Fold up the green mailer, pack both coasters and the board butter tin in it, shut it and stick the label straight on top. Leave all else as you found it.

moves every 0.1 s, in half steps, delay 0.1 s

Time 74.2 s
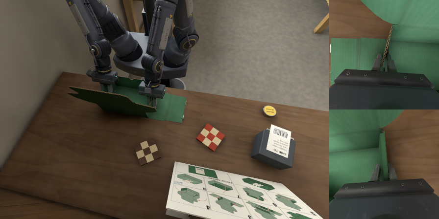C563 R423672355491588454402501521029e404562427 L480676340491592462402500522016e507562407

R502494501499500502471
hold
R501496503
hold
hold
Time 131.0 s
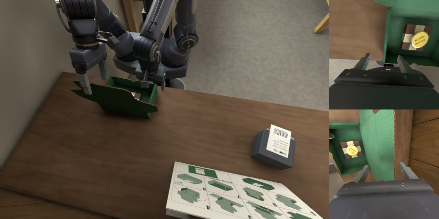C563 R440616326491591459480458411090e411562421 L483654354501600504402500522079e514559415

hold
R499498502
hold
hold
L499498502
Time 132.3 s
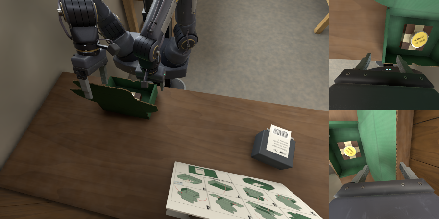C563 R440616326491591459480458411090e411562421 L483653355500600503402500522053e515559415

L499500502500500500466
L501500503
hold
hold
hold
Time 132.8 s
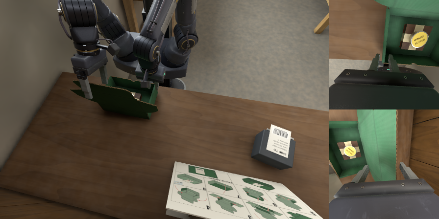C563 R440616326491591459480458411090e411562421 L483654355500600504402500522026e514559415

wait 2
L500518500
L498554499
L496582498
L498588499
L500570500
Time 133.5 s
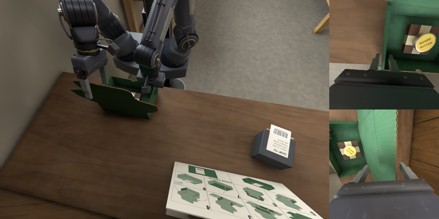C563 R440616326491591459480458411090e411562421 L482667354501600504402500522026e506561408

L500548500
L500524500
hold
L501500503
hold
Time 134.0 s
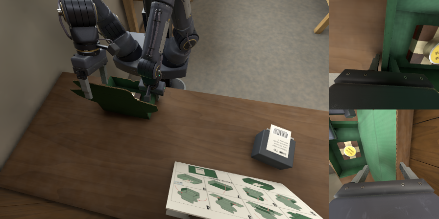C563 R440616326491591459480458411090e411562421 L482676354500600504402500522026e503563404

hold
R501498503500500500460 L499498502498500499474
R501498503500500500460
R501498503500500500460
hold
hold
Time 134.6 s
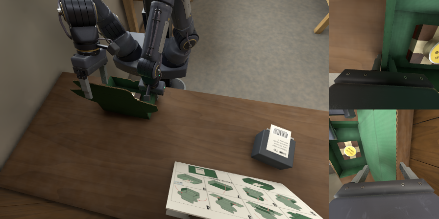C563 R440616326491591459480458411076e411562421 L482676354501600503402500522009e503563405

R499500502500500500460
R499500502500500500460
R501500503500500500461
hold
hold
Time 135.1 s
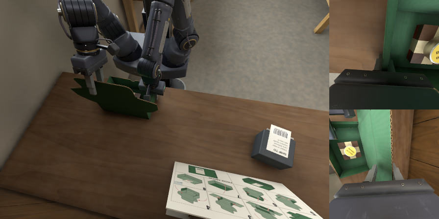C563 R440616327491591459480458411027e411562421 L482676354501600503402500522009e503563405

R500498500
hold
L501502503500502500500
R499498502497500501496 L503506503
R499500502485502505500 L503510503
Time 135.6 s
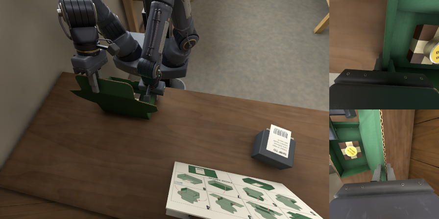C563 R440616327491591460480459411013e411563421 L482676354501600503402500522009e503563405

R500502506466502509500 L503514503
R498506510453502513500 L503518503500502500500
R497508512449500513500
R497512507451500512500
R496514498457500510500
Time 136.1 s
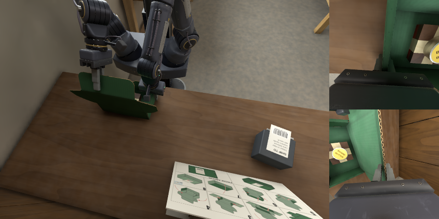C563 R440617329483568429485427434011e407560434 L482676354500600503403500522009e503563404

R496514490461500510500
R497512488461500510503
R499510491469500506500
hold
hold
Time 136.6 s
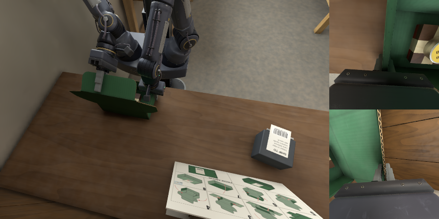C563 R439620327480545413490411456013e409560434 L482676354500600503403500522009e503563404

R500500500500500500497 L500500500500500500500
hold
hold
hold
hold
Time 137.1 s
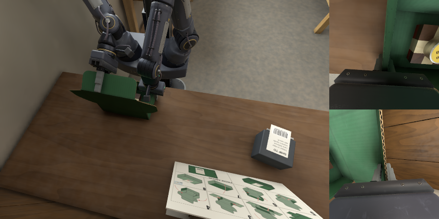C563 R439620327480545413490411456012e409560435 L482676353500600503402500522009e503563404

R498508490480502507500 L503506503
R494516482459502511500 L503510503
R498520480450500511500 L504516506503502499500
R498518480450498511500 L504518506
R498522480454498511500
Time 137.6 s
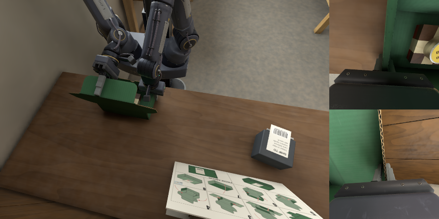C563 R438623323477517404496401483011e419561424 L482676353500600502403500522009e503563404

R498524480457500510500
R497524481459500509500
R500516489474500506500
R501508498490500504500
R501500503497500501497
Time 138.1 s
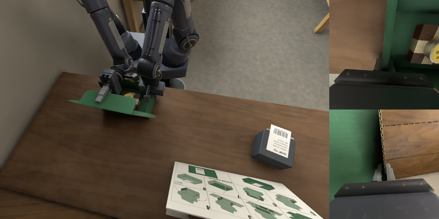C563 R437627318477483404504401516011e430568406 L482676353500600503403500522009e503563404

hold
R500502500
hold
hold
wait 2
R500500500499500502494
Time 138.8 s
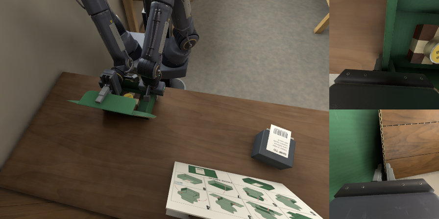C563 R437627319477483404504402517008e431568406 L482676353500600503403500522009e503563404

R499502502502500501503
R501504503502500501500
hold
hold
hold
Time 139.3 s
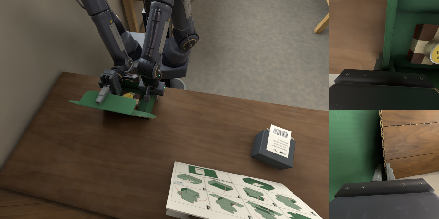C563 R437627319478483404504402517011e431569406 L482676353500600503403500522009e503563404

R499500502500500500540
R499500502500500500540
R500502500500500500535
hold
hold
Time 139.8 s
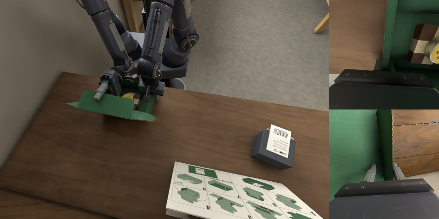C563 R437627318478483404504402517051e430569405 L482676353501600503403500522009e503563404

R501500503
hold
hold
R503500512
R510500543
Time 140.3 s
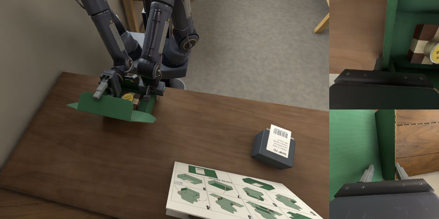C563 R437627319478483404504402517060e431568406 L482676353501600503403500522009e503563404

R516498570
R520496580
R516500574509502495500
R504510562532506485500
R489518552551506478500
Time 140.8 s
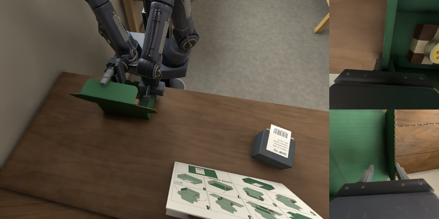C563 R441628337476490403501401510060e427563418 L482676353501600503403500522009e503563404

R478522547557506472500
R468524539560506471500
R461520531562506472500
R452518525562506472500
R451516518560508471500
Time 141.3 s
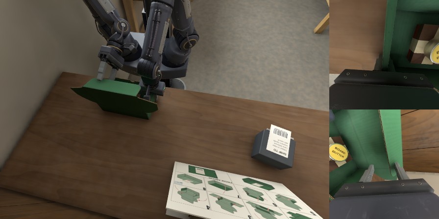C563 R433633348475547415477412458060e401561444 L482676353501600503403500522009e503563404

R446514514560508471500
R447514512560508471500
R450514511553512466500
R461512510539526460500
R468512508525542456500
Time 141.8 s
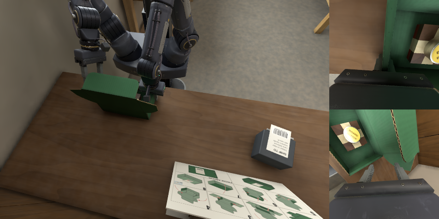C563 R419637351490587452450454427060e397562448 L482676353501600503403500522009e503563404

R469512506521548455500
R469512506521548455500
R469510506520548457500
R470510505519548456500
R471510503519548456500
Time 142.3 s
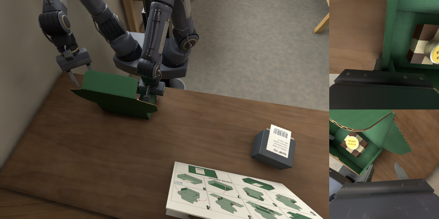C563 R409641353516595472409503459060e397562444 L482676353501600503403500522009e503563404

R470510498519548456500
R471510492520548457500
R475508487520546457500
R475508483519548454500
R479506478519548454500e499508450
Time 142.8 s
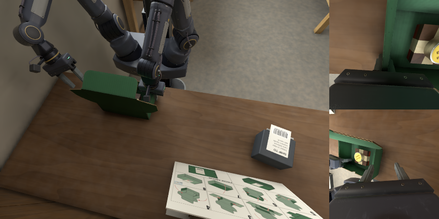C563 R402643351541588476409542501060e396563434 L482676353501600503403500522009e503563404

R481504473519548456500
R489502476516540463500
R494502489509522480500
hold
hold
